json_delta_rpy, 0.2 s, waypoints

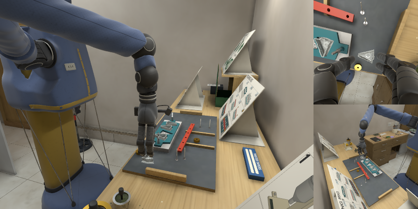R 770 -352 73, 0 1 -100, 17 -99 -1, 59, tips 0 -42 177, 15 40 178, -15 40 178. Base. Camera 994 -902 428, -31 90 -31, 95 32 -2

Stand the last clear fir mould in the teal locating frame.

{"arm": {"position": {"x": -1.1, "y": -0.4, "z": -12.3}, "thumb": {"thumb_x": 0.0, "thumb_y": 0.3, "thumb_z": 0.0}, "index": {"index_x": 0.0, "index_y": -0.3, "index_z": 0.0}, "middle": {"middle_x": 0.0, "middle_y": -0.4, "middle_z": 0.0}}}
